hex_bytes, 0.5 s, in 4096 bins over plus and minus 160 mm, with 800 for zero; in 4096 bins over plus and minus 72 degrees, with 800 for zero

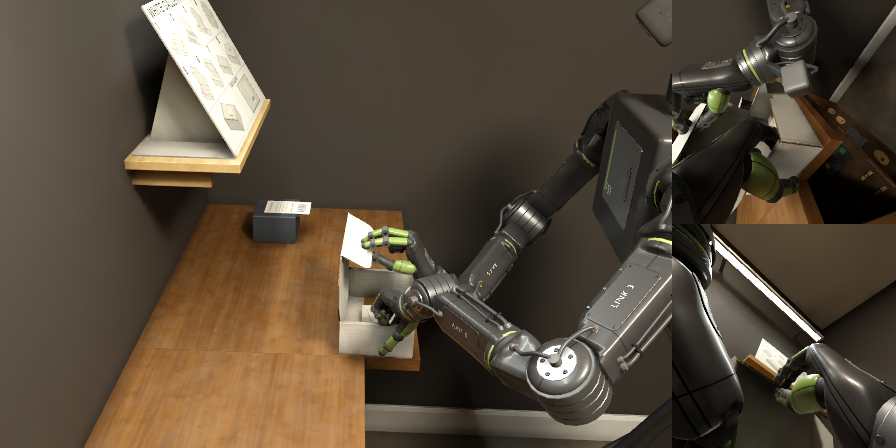R 79 615 1226, -99 -6 8, 6 -100 -1, 2, tips 15 41 124, 24 57 126, 6 58 127, -10 43 56, -22 42 50. L 112 759 1129, -44 89 10, -9 7 -99, 36, tips 15 -21 125, 23 -71 125, 6 -72 126, -10 -40 66, -22 -39 60. Base. Camera 1593, 1 42 91, 100 -3 0

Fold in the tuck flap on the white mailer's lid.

8078217C8800800800A927F26C181B8068E67FA8019258088017E48508087D98277D27FE79C8008008009EC800800800800800800800800800800800800800800800800800800
